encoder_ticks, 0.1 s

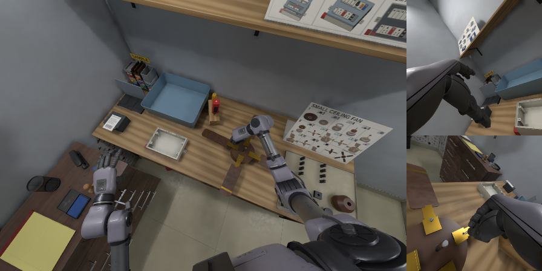R joints 10 21 90 58 -93 -76, 437 -304 129, -3 1 -100, 17 99 0, 0, tips 15 38 124, 21 53 125, 5 53 125, -12 43 56, -28 40 51. L joints -25 17 131 12 -23 4, 448 280 328, 70 -12 -71, -70 12 -71, 96, tips 15 12 123, 26 -105 124, 5 -106 125, -16 -106 122, -40 -102 103. Torso joints 625. Base. Head -18 66. Camera 217 -18 915, 39 -13 -91, -31 -95 0
2160,2291,3068,2710,986,1187,0,15,38,124,21,53,125,5,53,125,-12,43,56,-28,40,51,1767,2241,3543,2186,1784,2091,96,15,12,123,26,-105,124,5,-106,125,-16,-106,122,-40,-102,103,625,0,0,2048,1843,2799

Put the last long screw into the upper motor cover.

2162,2284,3066,2699,980,1190,0,16,45,122,21,49,124,5,48,122,-12,43,56,-28,40,51,1767,2241,3543,2186,1784,2091,96,15,12,123,26,-105,124,5,-106,125,-16,-106,122,-40,-102,103,625,0,0,2048,1845,2799
